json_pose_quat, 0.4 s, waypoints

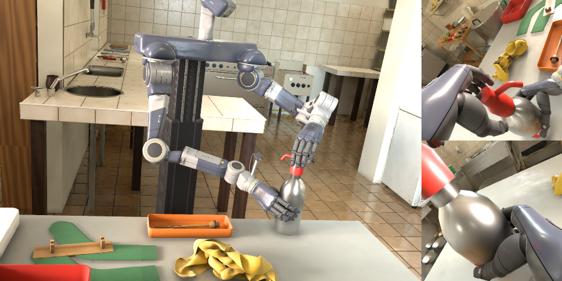R 564 143 97, 35 86 -38, 93 -38 0, 82, tips 15 -2 124, 21 94 125, 4 96 125, -12 96 121, -28 92 108. L 560 142 261, 8 -12 -99, -53 84 -14, 69, tips 15 -5 125, 21 -90 126, 4 -86 126, -13 -83 122, -29 -88 109. Base. Camera 1572 -754 703, -84 46 -29, 44 89 11
{"right": {"position": [0.564, 0.143, 0.097], "rotation": [0.311, -0.688, -0.463, -0.464], "gripper": 0.082, "thumb": [0.015, -0.002, 0.124], "index": [0.021, 0.094, 0.125], "middle": [0.004, 0.096, 0.125], "ring": [-0.012, 0.096, 0.121], "little": [-0.028, 0.092, 0.108]}, "left": {"position": [0.560, 0.142, 0.261], "rotation": [0.020, -0.276, 0.959, -0.069], "gripper": 0.069, "thumb": [0.015, -0.005, 0.125], "index": [0.021, -0.090, 0.126], "middle": [0.004, -0.086, 0.126], "ring": [-0.013, -0.083, 0.122], "little": [-0.029, -0.088, 0.109]}, "base": [0.000, 0.000, 0.000]}

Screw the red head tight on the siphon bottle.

{"right": {"position": [0.563, 0.143, 0.097], "rotation": [0.311, -0.687, -0.464, -0.464], "gripper": 0.067, "thumb": [0.016, 0.029, 0.124], "index": [0.021, 0.075, 0.125], "middle": [0.004, 0.088, 0.125], "ring": [-0.012, 0.090, 0.122], "little": [-0.028, 0.092, 0.109]}, "left": {"position": [0.581, 0.148, 0.285], "rotation": [0.050, -0.274, 0.945, -0.171], "gripper": 0.084, "thumb": [0.015, 0.003, 0.125], "index": [0.021, -0.097, 0.126], "middle": [0.004, -0.096, 0.126], "ring": [-0.013, -0.096, 0.122], "little": [-0.028, -0.097, 0.106]}}
